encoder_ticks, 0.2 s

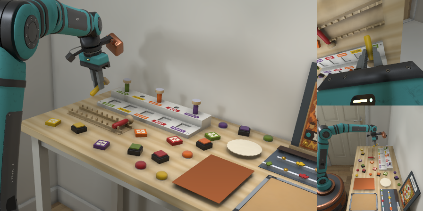R joints -26 13 90 -9 70 36, 753 301 901, 17 -8 -98, 14 99 -5, 16. Base. Camera -275 -630 1380, 78 51 -37, 56 -83 5
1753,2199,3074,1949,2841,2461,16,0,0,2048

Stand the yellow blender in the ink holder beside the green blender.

1755,2164,3140,1696,2622,2644,8,0,0,2048
